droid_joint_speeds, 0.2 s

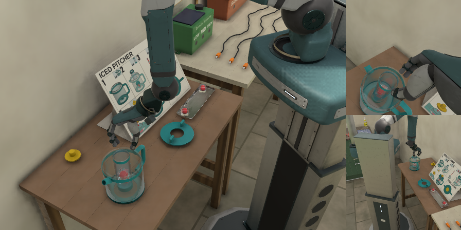R joints 26 62 121 -43 23, 488 -178 192, 17 17 -97, 72 -69 0, 41, tips 15 19 124, 22 75 125, 5 74 125. Torso joints 935. Base. Camera 679 581 974, -32 -68 -65, -90 43 0

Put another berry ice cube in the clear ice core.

[0.46, 0.15, 0.22, -0.40, 0.12, 0.58, 0.000, 0.000, 0.000, 0.000, 0.000, 0.000, 0.000, 0.000, 0.000, 0.000, 0.000, 0.000, 0.00]
